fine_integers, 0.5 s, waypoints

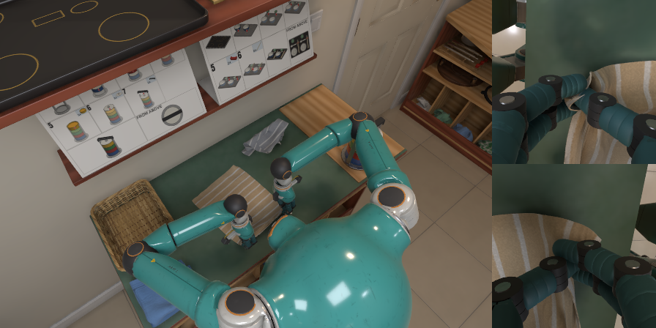R 300 -118 60, -17 -3 -99, -97 -14 17, 0, tips 0 -2 144, 12 -8 142, -12 4 146. L 273 74 54, -17 -3 -99, 97 15 -17, 0, tips 0 8 144, 12 2 144, -12 -3 147. Base. Camera -78 271 1148, 48 -29 -83, -55 -84 -3
30005,-11784,5998,22736,-19627,-1647,0,0,-192,14405,1151,-778,14213,-1152,379,14572,27320,7412,5441,-19735,-22969,2000,0,0,776,14446,1151,159,14382,-1151,-338,14683,0,0,0

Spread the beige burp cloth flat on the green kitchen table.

34413,-11183,8880,22715,-19215,-1875,0,0,2509,12448,1151,-2068,13316,-1151,-1915,13304,31000,8077,7819,-19455,-23012,2256,0,0,-2009,12644,1152,1860,13254,-1151,2097,13217,12,15,0
